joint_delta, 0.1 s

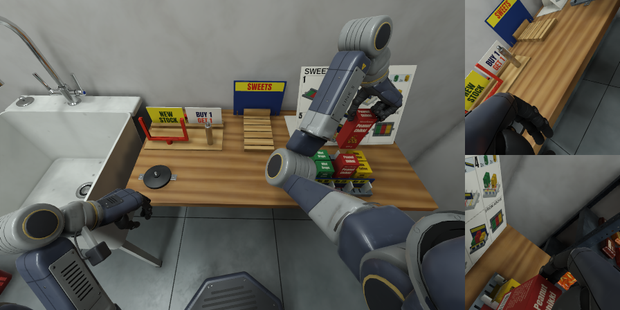R joints -3 63 29 86 -73 -112 37, 464 -440 255, -1 0 -100, -18 -98 0, 45, tips 15 15 124, 24 75 125, 6 75 125, -10 43 56, -22 41 51. L joints 31 2 -8 133 36 -112 -43, 332 200 102, 0 0 -100, -77 64 0, 14, tips 15 -32 124, 24 -61 126, 7 -60 125, -10 -40 66, -22 -40 59. Torso joints 540. Base. Camera 108 -13 615, 61 -10 -78, -16 -99 0

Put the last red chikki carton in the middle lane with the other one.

R488498523501494514502485t501512499i499493499m500495499r500500500l500500500 L500501500500501499501500r500500500l500500500 B500500500
